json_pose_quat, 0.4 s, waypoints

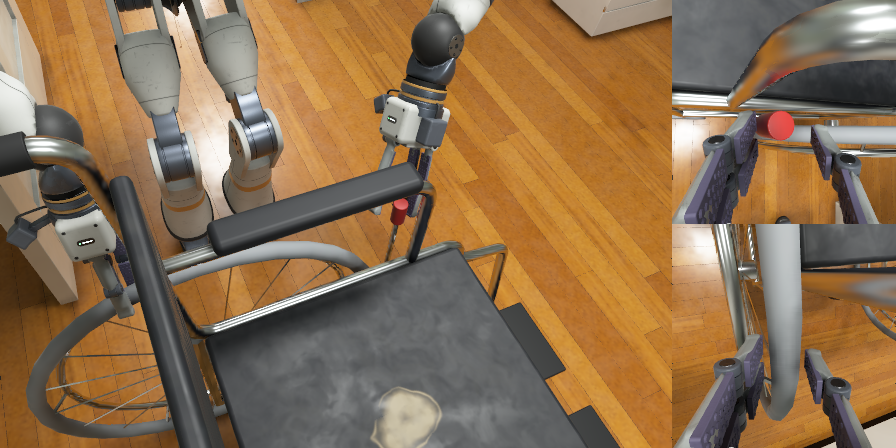R 471 -218 578, 32 3 -95, 94 -11 31, 36. L 473 174 591, 41 -37 -83, 1 -91 41, 47. Camera 887 -139 1240, -51 28 -81, 40 91 6
{"right": {"position": [0.471, -0.218, 0.578], "rotation": [0.094, 0.734, 0.660, 0.130], "gripper": 0.036}, "left": {"position": [0.473, 0.174, 0.591], "rotation": [0.206, 0.956, 0.048, 0.203], "gripper": 0.047}}

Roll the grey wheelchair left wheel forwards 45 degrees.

{"right": {"position": [0.483, -0.215, 0.586], "rotation": [0.099, 0.737, 0.655, 0.136], "gripper": 0.018}, "left": {"position": [0.472, 0.172, 0.591], "rotation": [0.211, 0.955, 0.047, 0.204], "gripper": 0.046}}
